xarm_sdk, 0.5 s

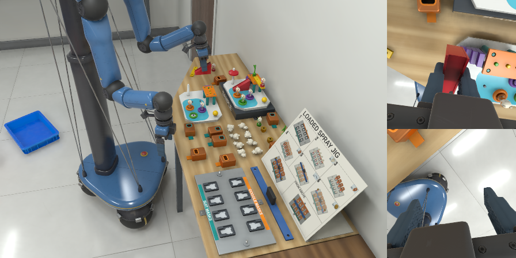R 387 -402 903, 0 0 -100, -5 -100 0, 94. L 458 180 950, 13 5 -99, 35 -94 0, 25. Base. Camera 680 -1437 1894, -13 75 -64, 98 18 1
right.set_servo_cartesian([387.4, -402.5, 903.0, 179.9, -0.1, -3.1])
right.set_gripper_position(850)
left.set_servo_cartesian([458.2, 179.6, 950.0, -179.8, -8.0, 20.2])
left.set_gripper_position(225)
base.move(0.0, 0.0, 0.0)

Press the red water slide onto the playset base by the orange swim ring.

right.set_servo_cartesian([387.5, -402.4, 902.9, 179.9, -0.1, -3.1])
left.set_servo_cartesian([442.7, 58.2, 924.9, -180.2, -7.7, 20.4])
left.set_gripper_position(0)
